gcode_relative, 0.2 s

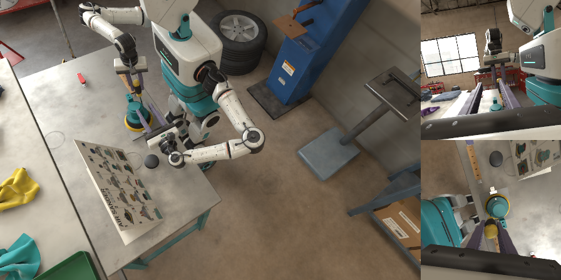R 311 1 243, 0 0 -100, 91 -41 0, 33. L 354 177 307, -1 -100 6, -100 1 0, 48. Base. Camera 536 782 1203, -33 -34 -88, -82 57 8

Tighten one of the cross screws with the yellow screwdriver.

T1 G91 G1 X0.0 Y0.0 Z0.0 A0.0 B0.0 C0.0 S0.1
